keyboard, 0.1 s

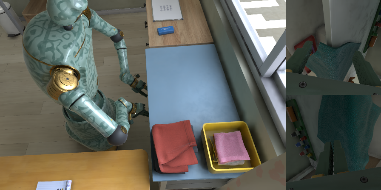R -32 1110 578, 72 70 3, -69 72 -6, 4. L -30 1186 787, 74 60 -31, 56 -80 -22, 72. Base. Camera 1695, -5 83 55, 100 6 0

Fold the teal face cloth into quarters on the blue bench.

R> z3 L> d3 f8 s10 e2 l1
